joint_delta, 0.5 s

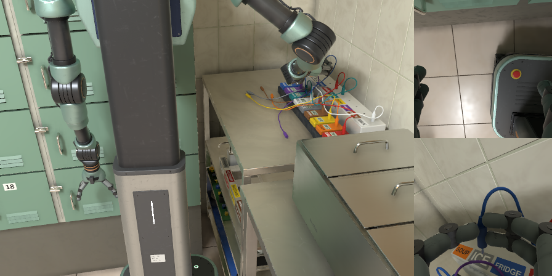R joints -34 51 93 120 51 60, 404 -664 1062, 71 -70 -11, -68 -63 -38, 4, tips 0 -13 130, 12 7 130, -12 9 131. L joints -6 2 32 -1 -18 91, 216 263 608, 15 3 -99, 0 -100 -3, 126, tips 0 75 145, 12 -74 147, -12 -74 147. Torso joints 907. Base. Camera -1195 -137 1641, 87 -3 -49, -5 -100 -3

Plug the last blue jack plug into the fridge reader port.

R784337316575649126496t500508495i500494496m500492496 L500500499500501500500 B500500500
